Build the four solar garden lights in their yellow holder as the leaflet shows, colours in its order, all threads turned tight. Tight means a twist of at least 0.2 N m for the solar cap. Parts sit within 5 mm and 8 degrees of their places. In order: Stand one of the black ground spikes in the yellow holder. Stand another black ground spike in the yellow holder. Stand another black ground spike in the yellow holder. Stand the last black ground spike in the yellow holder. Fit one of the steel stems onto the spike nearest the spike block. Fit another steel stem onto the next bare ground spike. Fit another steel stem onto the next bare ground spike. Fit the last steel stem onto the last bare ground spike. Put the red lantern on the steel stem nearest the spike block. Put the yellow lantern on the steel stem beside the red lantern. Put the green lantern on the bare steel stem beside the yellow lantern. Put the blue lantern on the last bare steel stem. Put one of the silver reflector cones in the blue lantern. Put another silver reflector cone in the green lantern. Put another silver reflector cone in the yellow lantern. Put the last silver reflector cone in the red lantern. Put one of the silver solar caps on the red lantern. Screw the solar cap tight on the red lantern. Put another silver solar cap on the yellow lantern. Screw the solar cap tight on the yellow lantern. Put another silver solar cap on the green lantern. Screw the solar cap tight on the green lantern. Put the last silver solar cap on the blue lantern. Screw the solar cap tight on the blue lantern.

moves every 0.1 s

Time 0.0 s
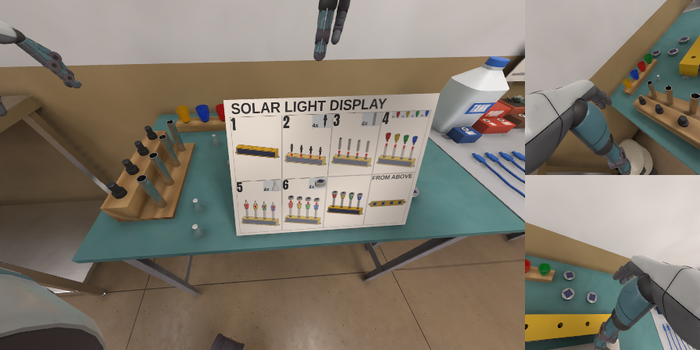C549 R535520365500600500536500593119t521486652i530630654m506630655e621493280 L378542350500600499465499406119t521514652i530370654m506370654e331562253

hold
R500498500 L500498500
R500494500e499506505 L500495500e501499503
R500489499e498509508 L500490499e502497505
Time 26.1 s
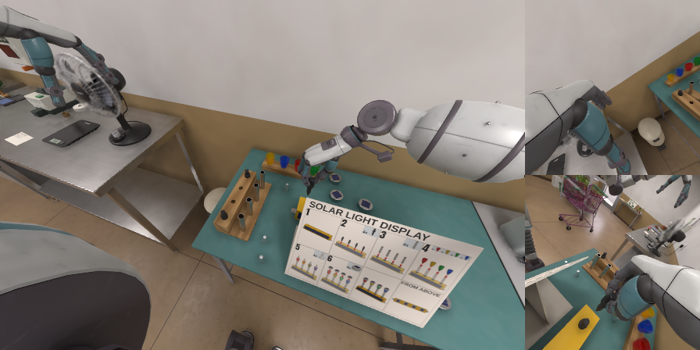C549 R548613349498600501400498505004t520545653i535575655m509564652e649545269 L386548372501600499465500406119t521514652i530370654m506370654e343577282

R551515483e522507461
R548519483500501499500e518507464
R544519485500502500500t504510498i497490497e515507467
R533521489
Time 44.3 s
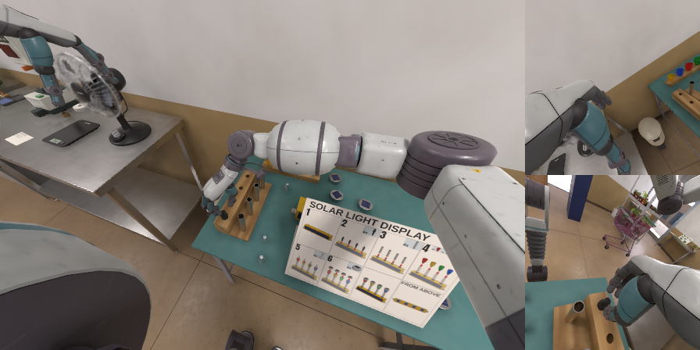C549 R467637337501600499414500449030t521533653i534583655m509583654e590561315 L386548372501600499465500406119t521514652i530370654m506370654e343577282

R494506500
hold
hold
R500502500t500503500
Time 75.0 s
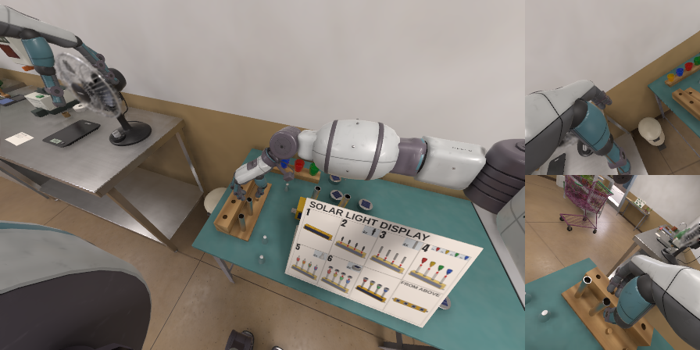C549 R491633348501600499400501499034t521531653i534586654m509585654e615558303 L387548372501600499465500406119t521514652i530370654m506370654e343577282

R498504500
hold
hold
R500508501t500502500i500499500m500499500
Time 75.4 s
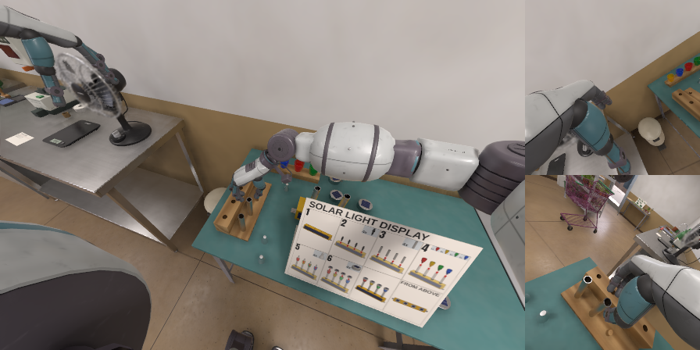C549 R490634348500600500400500499034t521531653i534586654m509585654e614558303 L387548372501600499465500406119t521514652i530370654m506370654e343577283

R500516502t500501500i499500500m500501500
R500520502t501504500i499499500m500499500
R500518502t500501500e498508500
R500511501i500501500m501500500
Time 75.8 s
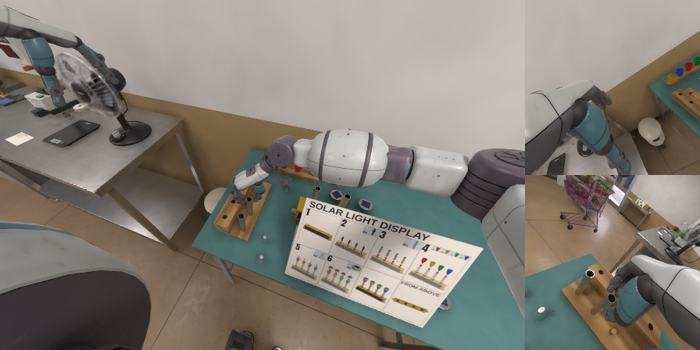C549 R490642349500600500400500499031t522533653i533585654m509584654e613563303 L387548372501600499465500406119t521514652i530370654m506370654e343577282

Rt500504499i500498500m500498500
Rt500500501i501500500m500499500
Rt500503500i500496500m500496500
Rt500502500i500496500m500496500
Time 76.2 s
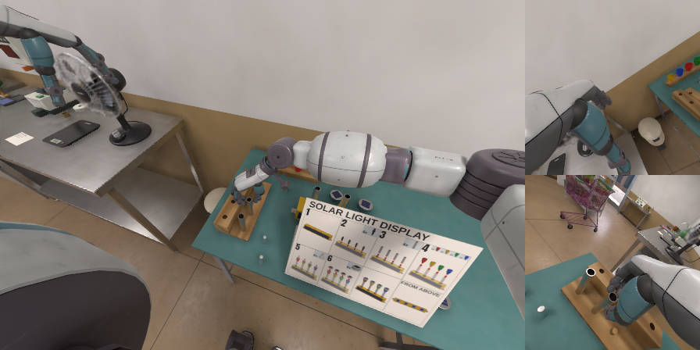C549 R490642349500600500400500499028t521534653i534584654m509582654e613563303 L386548372501600499465500406119t521514652i530370654m506370654e343577282

Rt500504500m500496500
Rt500504500i500496500m500496500
Ri500496500m500496500
Rt500504500i500496500m500496500
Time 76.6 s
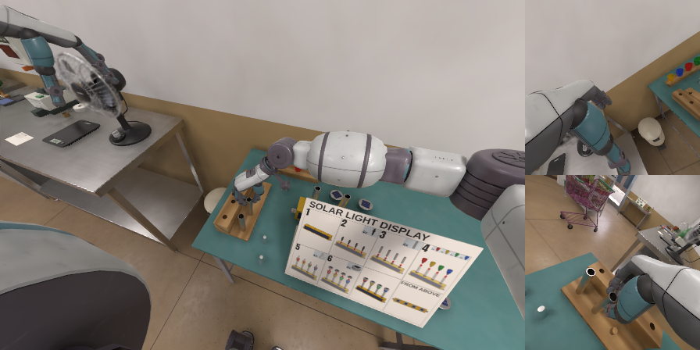C549 R490642349500600500400500499019t522539653i533578654m509577654e613563303 L386548372501600499465500406119t521514652i530370654m506370654e343577282

Rt500504500i500496500m500496500
Rt500499500i500501500m500496500
Rm500496500
Rm500496500
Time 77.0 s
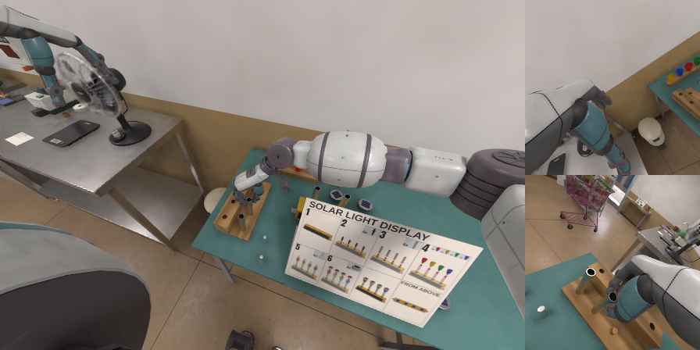C549 R490642349500600500400500499016t521539653i534578655m509572654e613563303 L386548372501600499465500406119t521514652i530370654m506370654e343577282

Rm500495500
Rm500495500
Rm500495500
Rt500504499i500498499m500500499
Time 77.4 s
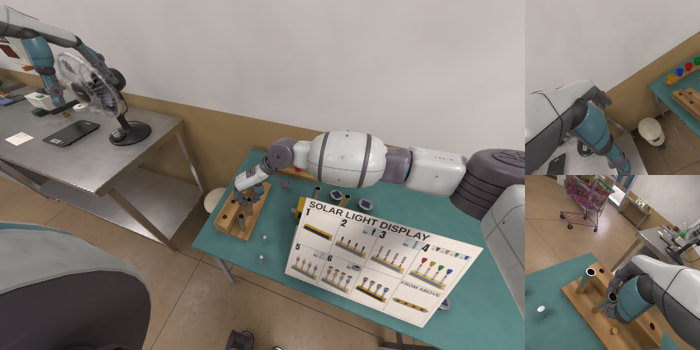C549 R490642349500600500400500499014t521538653i534579654m509566654e613563303 L386548372501600499465500406119t521514652i530370654m506370654e343577282

Rt501510498i500495499m500498498
Rt500503500i500498500m500499500
Rt500502500i500499500
Rt501506498i499496498m500497499
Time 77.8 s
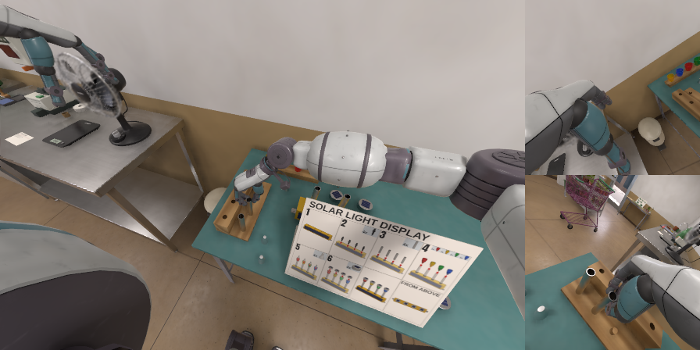C549 R490642349500600500400500499010t521541653i534578655m509565654e613563303 L386548372501600499465500406119t521514652i530370654m506370654e343577282

Rt502512496i499494498m499495497
hold
R500491500t502511497i499492498m500497499
R500475500t502509498
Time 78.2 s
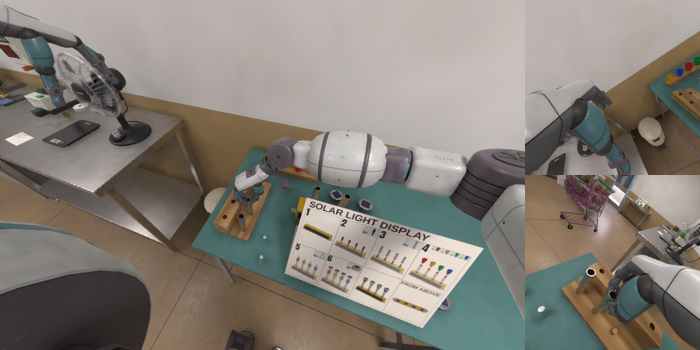C549 R490641349500600500400500499005t521544652i534579654m508560651e613562303 L386548372501600499465500406119t521514652i530370654m506370654e343577282

R501463500i498491498m500499500e505478501
R501460500i498490498m500498500e505476501
R507460499500501500500e510477497
R520461497499502500500t503510497i498489497e520478489
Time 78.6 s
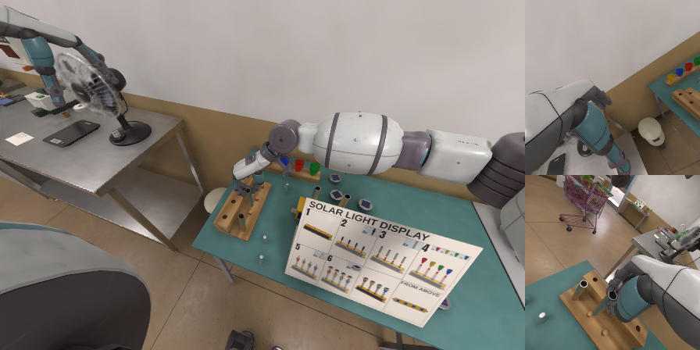C549 R491625349500600500400500500005t521544652i534578655m509559652e616553303 L387548372501600499465500406119t521514652i530370654m506370654e343577282

R533462496499503501500e530480480
R542468494499504501500t503511497m499498499e535483473
R547473492499504501500e536487469
R548475492499504501500e536488466
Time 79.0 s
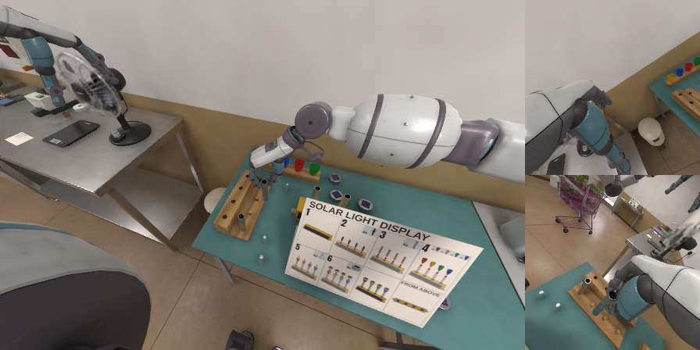C549 R508610346499600500400499505004t521544652i534578655m508558652e630545292 L386548372501600499465500406119t521514652i530370654m506370654e343577282

R548477493499504501500e534490464
R549478493499504500500e532491463
R550480493499504500500e530493462
R551483492499504500500e528495461
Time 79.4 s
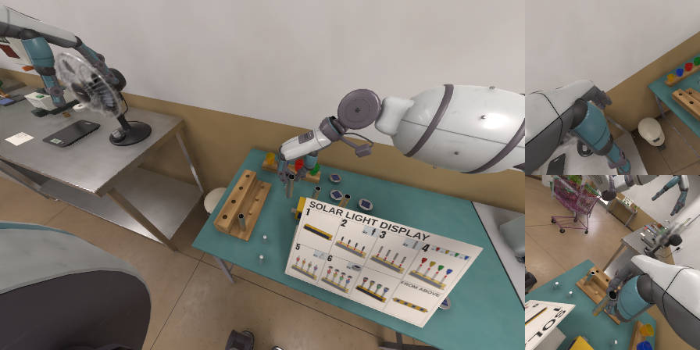C549 R529601343498600500401498511004t521544652i534578655m508558651e645541275 L387548372501600499465500406119t521514652i530370654m506370654e343578282

R552484492499504500500e526494460
R553486492498504500500e524495460
R553488493499504501500e522497459
R553490493499504501500e520498459
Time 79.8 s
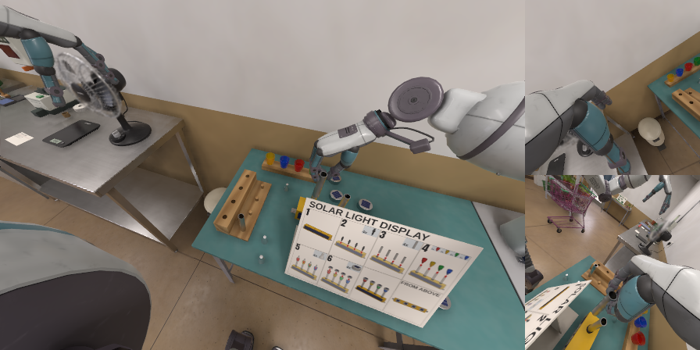C549 R551594339496600499402496517004t521544652i534578655m508558651e656540257 L386548372501600499465500406119t521514652i530370654m506370654e343577282

R553492492499504500500e517499460
R554496492499504500500e515501461
R554499492499504500500e513501462
R554505492499504500500e511503464
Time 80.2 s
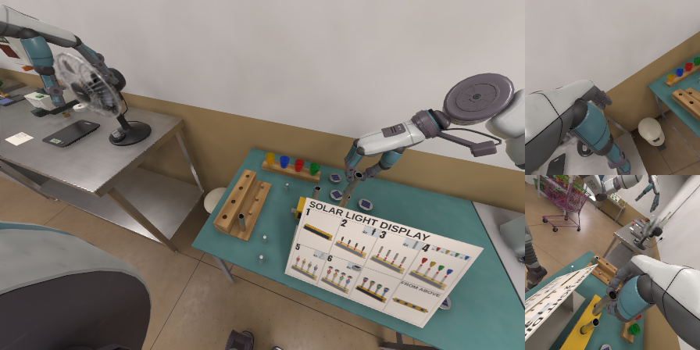C549 R574592335495600499403495523004t521544652i534578655m508558651e663540240 L386548372501600499465500406119t521514652i530370654m506370654e343577282

R551512492499504500500e508505467
R548522493499504500500e507508469
R540530494499504500500t504510498i498489497e505509476
R530538496499504500500e503512484
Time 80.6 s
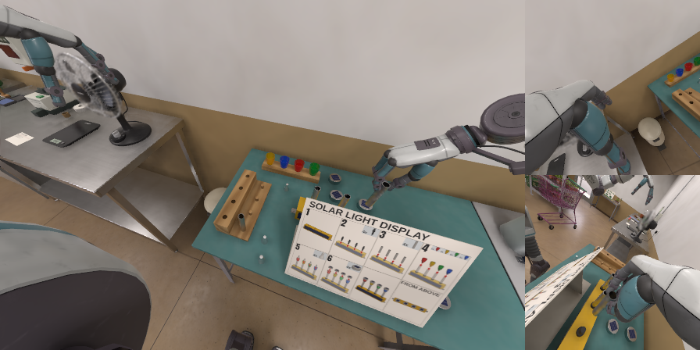C548 R594601332494600498404494529004t521544653i534578655m508558651e666543227 L386548372501600499465500406119t521514652i530370654m506370654e343577282

R519536499500504500500e501511491
R510532500500503500500t504512497i499488497
R503524499
R500515500
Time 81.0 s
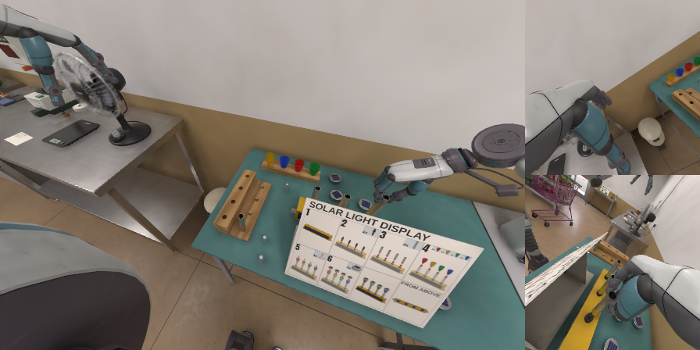C549 R599614332493600498406494533004t521544653i534578655m508558651e666547224 L386547371501600499465500406119t521514652i530370654m506370654e342577282

R500508500
hold
hold
hold
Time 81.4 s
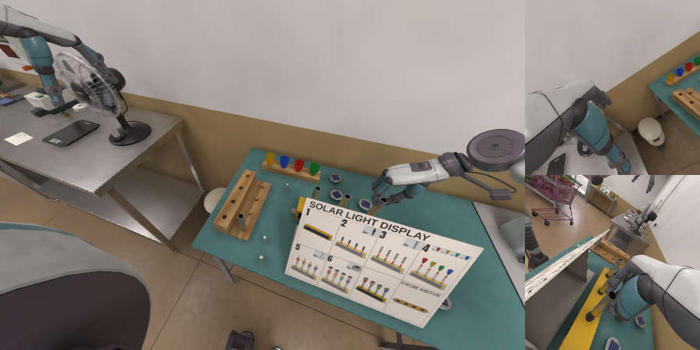C549 R600616332493600499406494533004t521544653i535578655m508558651e666548224 L386548371501600499465500406119t521514652i530370654m506370654e343577282

R501501500
R502502500499501500500
R502503500
R500503500
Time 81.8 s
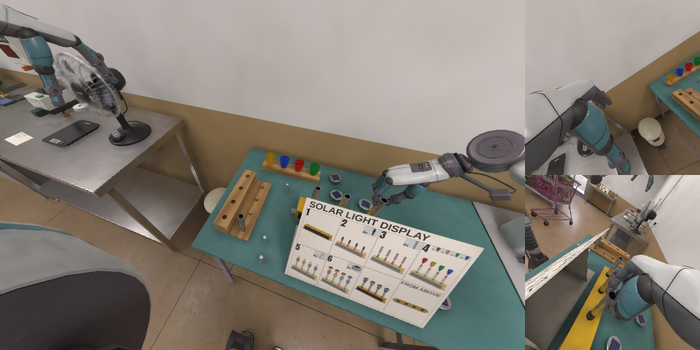C549 R600617332493600498406495534004t521544653i535578655m508558651e666548224 L386548371501600499465500406119t521514652i530370654m506370654e343577282

R500506500
R500507500
R500505500
hold
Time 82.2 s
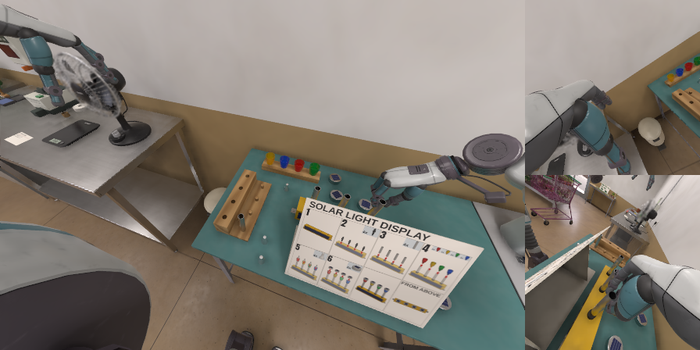C549 R600619332493600498406495534004t521544653i535578655m508558651e666549224 L386548371501600499465500406119t521514652i530370654m506370654e343577282

Rt505511497i497488496
hold
R500501500
R500509500
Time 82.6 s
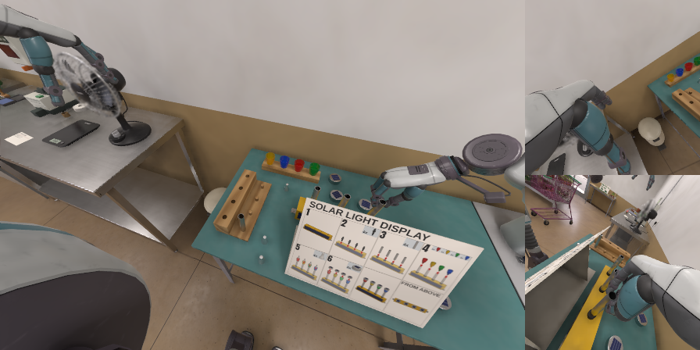C549 R600620332493600498406495534004t522543653i534578655m508557651e666549224 L386548371501600499465500406119t521514652i530370654m506370654e343577282

R500516500t503509497i499491497
R500514499t501503499i500497499
R500506500t500499500i500501500m500501500
hold
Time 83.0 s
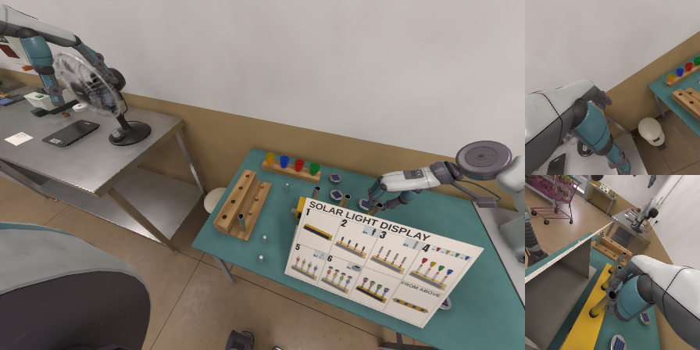C549 R600624332493600498406494534006t522542653i534579655m508558651e666551225 L386548371501600499465500406119t521514652i530370654m506370654e343577282

Rt500499500i499501500m500502500
Rt500499500m500502500
Rt500497500i500503500m500504501
Rt500494500i500505500m500510502
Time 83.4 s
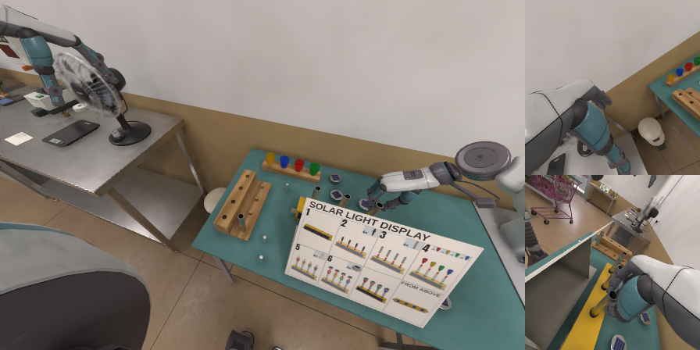C549 R600624332493600498406495534011t522540653i534581655m508561652e666551224 L386548371501600499465500406119t521514652i530370654m506370654e343577282

Rt500495500i500503499m501515502
Rt500499500i500500499m501514502
Ri500497500m501509502
Ri500497500m501505501
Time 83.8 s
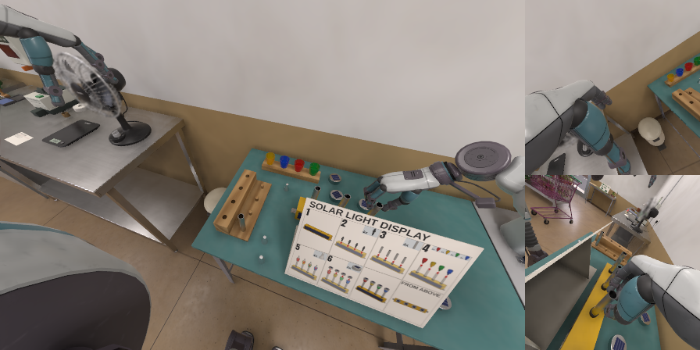C549 R600624332493600498406495534022t522537653i534582655m509576654e666551225 L386548371501600499465500406119t521514652i530370654m506370654e343577282

R500497500t500498500i500499500m500504501
R500484500t500494500i500504500m500507500e500491501
R498470500500499500500t500493500i500505500m500507500e501486500
R489465500500497500500i500503500
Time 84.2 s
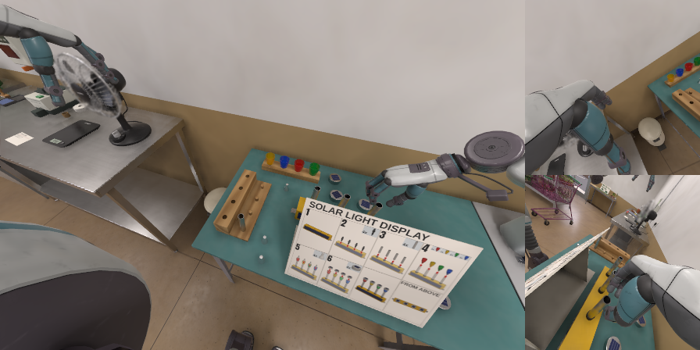C549 R599616332494600498406494533032t521532653i534585655m509584654e666548224 L386548372501600499465500406119t521514652i530370654m506370654e343577282

R477470499500495499500t500498500
R465470501500493499500
R455472500500491500500e495491525
R449476500500491500500e494491529
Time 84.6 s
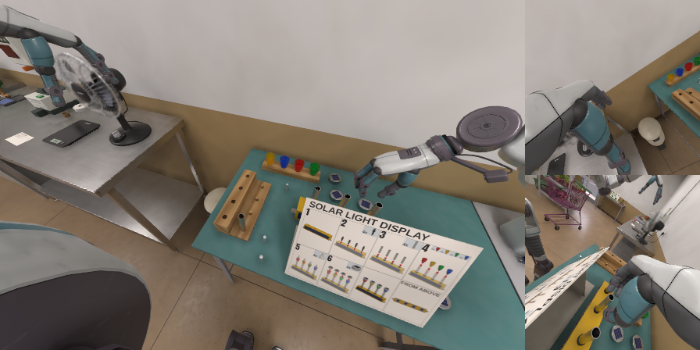C549 R583604332495600498403495522034t521531653i534585655m509585654e665545231 L387548372501600499465500406119t521514652i530370654m506370654e343577282

R447479500500492500500e492492532
R446482499500492500500e490494535
R446483499501491500500e488494537
R446487499500491500500e485495540
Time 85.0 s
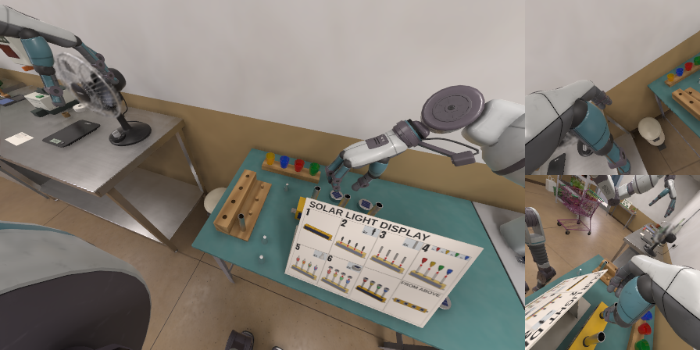C549 R560596331496600498401496509034t521531653i534585655m509585654e661541246 L386548372500600499465499406119t521514652i530370654m506370654e343577282

R445489499500491500500e483495541
R444491500501492500500e480495542
R443494500501492500500e477497544
R443497499501491500500e474498545
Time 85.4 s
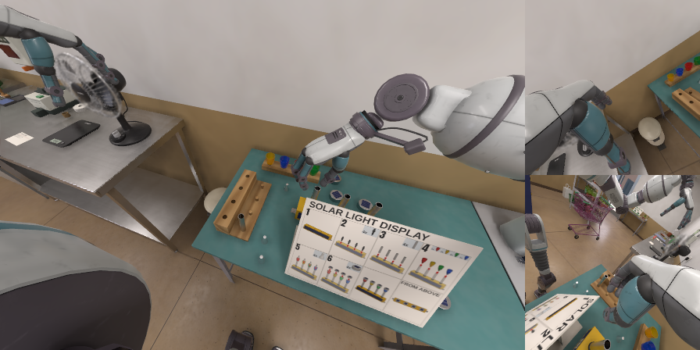C549 R536593331498600498400498497034t521531653i534585655m509585654e652539265 L386548372500600499465499406119t521514652i530370654m506370654e343577282

R444500499500491500500e472499544
R444504499500492500500e469501543
R445508500501492500500e466503542
R446514499501491500500e464506541
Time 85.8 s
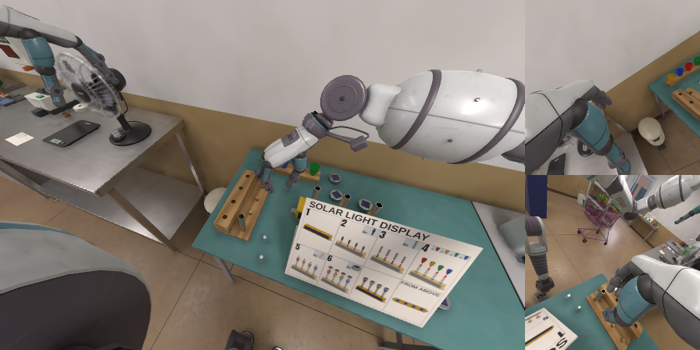C549 R512596331499600498401499484034t521531653i534585655m509585654e638539284 L387548372500600499465499406119t521514652i530370654m506370654e343577282

R448520499501491501500e463510538
R451527499501492501500e463515534
R456533499501492500500e463519530
R463541499501492500500e466524524
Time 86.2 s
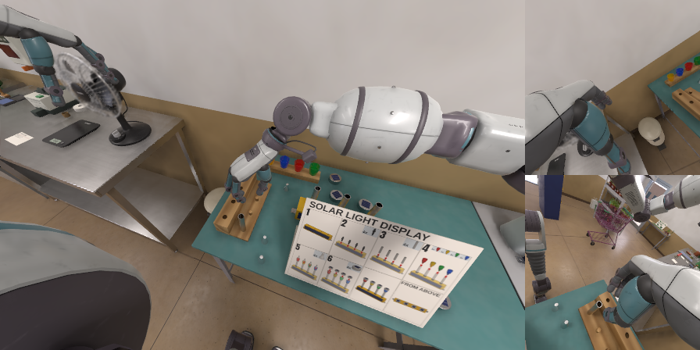C549 R492608331500600499404499471034t521531653i534585655m509585654e621545300 L387548372501600499465499406119t521514652i530370654m506370654e343577282

R471546500501492500500e470528518
R480548500501492500500e477530512
R487546499501492500500e482528508
R493540499501494500500e488523504
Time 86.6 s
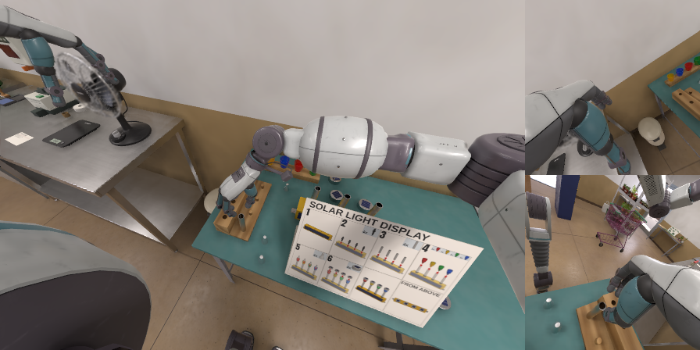C549 R483628330500600499408500460034t521531653i534585655m509585654e610557306 L386548372501600499465500406119t521514652i530370654m506370654e343577282

R497530500501496500500e493517501
R499516500501497500500e497509500
R500506500
hold
hold
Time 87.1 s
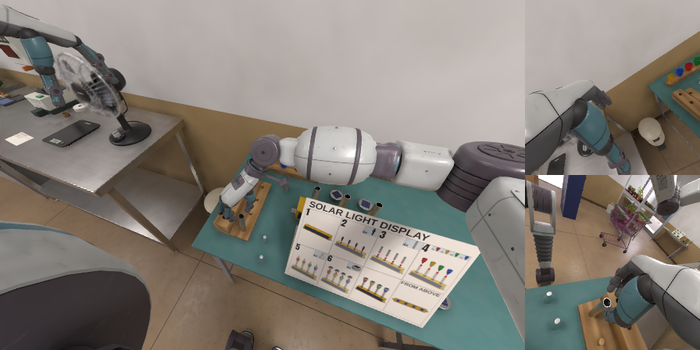C549 R483634331501600500410500457034t521531653i534585655m509585654e607562307 L386548372501600499465500406119t521514652i530370654m506370654e343577282

R500508501t500503500i500497500m500498500
R501516501i500498500m500499500
R501520501t500508498i500496499m500497499
R500517502t500501500i500499500m500499500
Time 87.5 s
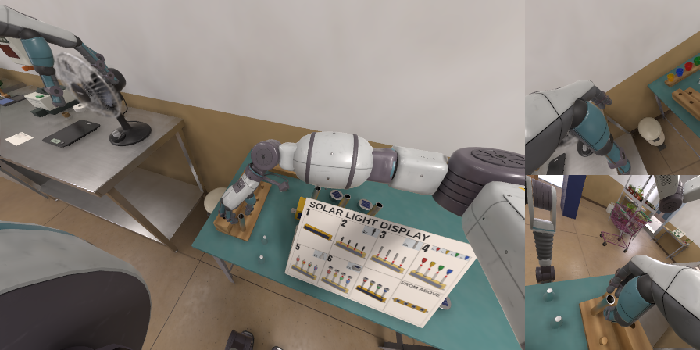C549 R483640331501600500410500457029t522534653i534583655m509584654e607565306 L386548372501600499465500406119t521514652i530370654m506370654e343577282

R500511501m500499500
hold
R500500500
Rt500501500i500498500m500499500e500497501
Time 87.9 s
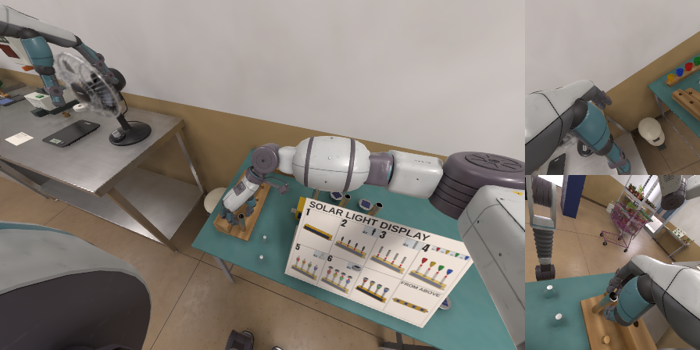C549 R483642331501600500410500457028t521534653i534582655m509583654e607567306 L386548372501600499465500406119t521514652i530370654m506370654e343577282

Rt500505500i500494500m500496500
Rm500496500
Rt500505500i500494500m500495500
Rt500504500i500494500m500495500
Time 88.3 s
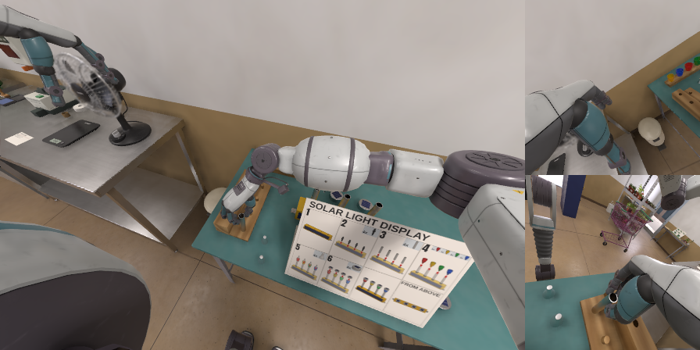C549 R483642331501600500410500457019t521538653i534577655m509579654e606566306 L386548372501600499465500406119t521514652i530370654m506370654e343577282

Rt500499500i500499500m500495500
Rt500499500m500495500
Rm500495500
Rm500495500
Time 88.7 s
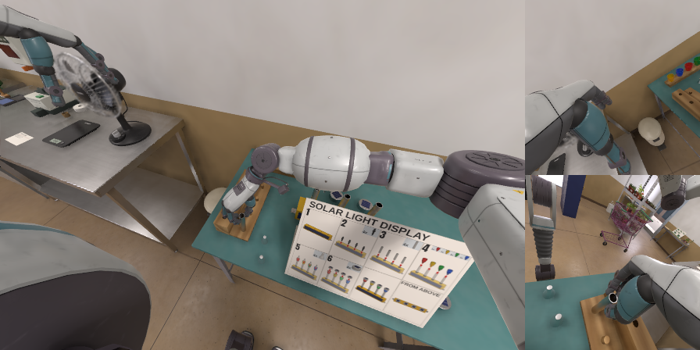C549 R483642331501600500410500457017t521537654i534576655m509572654e606566306 L386548372501600499465500406119t521514652i530370654m506370654e343577282

Rm500495500
Rm500495500
Rm500495500
Rt501507499i499496499m500499499
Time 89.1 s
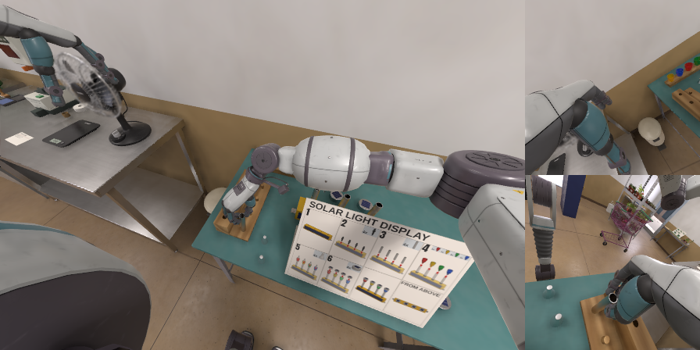C549 R483642331501600500410500457014t521537654i534576655m509566655e606566306 L386548372501600499465500406119t521514652i530370654m506370654e343577282

Rt501512497i499493498m500498498
R500497500t501509498i499495499m500500499
R500483500i499494498
R500467501t502507498i499492498m500499499e504481502
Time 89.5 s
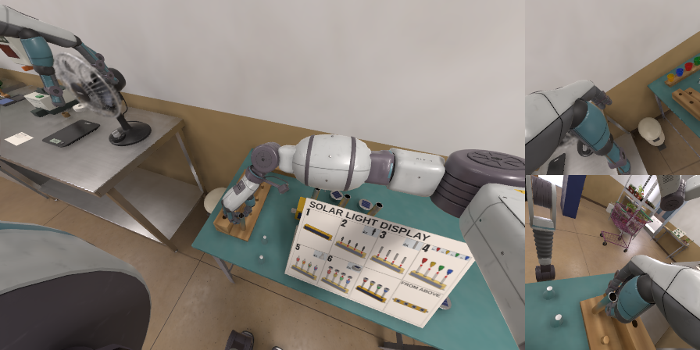C549 R483639331500600500410500457010t521541653i534576655m509566653e607565306 L386548372501600499465500406119t521514652i530370654m506370654e343577282

R500459501t502509498m499498499e504475503
R500457499499501500500t502510498i499492498e505476502
R503453499499504500500i498491497e509474499
R507448500500507501500t502511497i498490497m500499500e514469495
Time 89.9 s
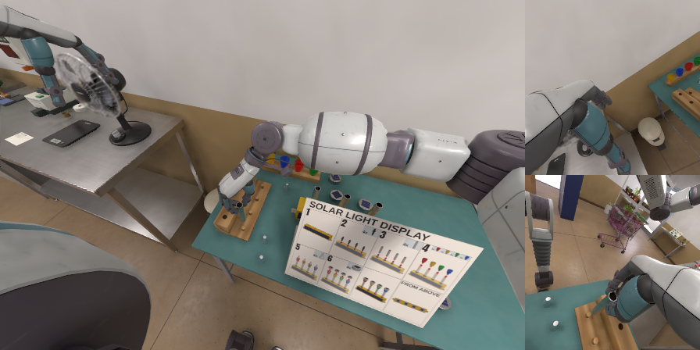C549 R484621331500600500409500460008t520542653i534576655m508564653e610554307 L386548372501600499465500406119t521514652i530370654m506370654e343577282

R513446500500508501500t503511497m500498500e520468491
R519448498499509501500t503513496i498489496m500498499e523471487
R526452498499509500500e528473482
R532455499499509500500e531474477
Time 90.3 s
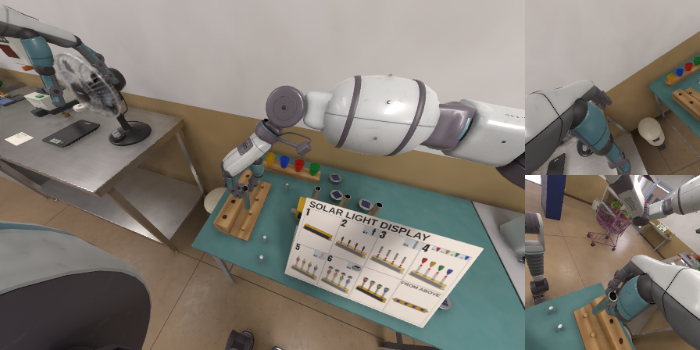C549 R491598331499600500404499472006t520543653i534576655m508563652e620540301 L386548372501600499465500406119t521514652i530370654m506370654e343577282

R538461498499509501500i498488496e534479471
R543464497499509501500e536482467
R547469497499509500500e537486463
R550474497499509500500e535490461
